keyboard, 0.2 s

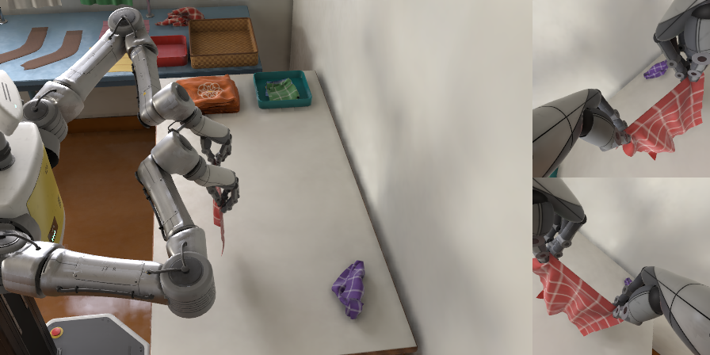R -97 1023 1015, 0 100 0, 98 0 22, 0, tips 18 47 135, 27 55 136, 6 56 136, -11 51 131. L -121 1024 1180, 0 100 3, -100 0 -4, 0, tips 17 -42 135, 24 -52 135, 6 -50 135, -11 -51 131. Base. Camera 1288, 1 68 74, 100 -2 0

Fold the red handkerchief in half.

R> a9 f8 w4 L> a9 f8 w5 k1
